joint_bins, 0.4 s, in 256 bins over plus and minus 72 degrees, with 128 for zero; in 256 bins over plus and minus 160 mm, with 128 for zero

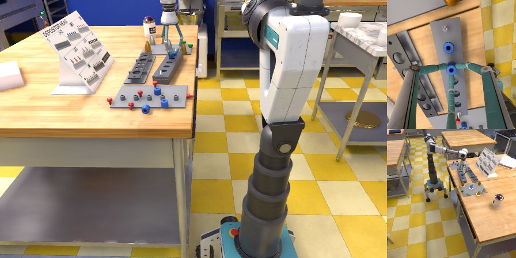R joints 37 101 -47 69 -78 83 20, 346 -735 971, 0 0 -100, -65 76 0, 24, tips 0 -18 198, 15 10 199, -17 10 199. Torso joints 361. Base. Camera 280 666 1438, -2 -83 -56, -100 4 -2

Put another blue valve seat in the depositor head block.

127 127 126 128 129 125 128 15 128 122 129 136 133 131 120 133 131 128 128 128 128
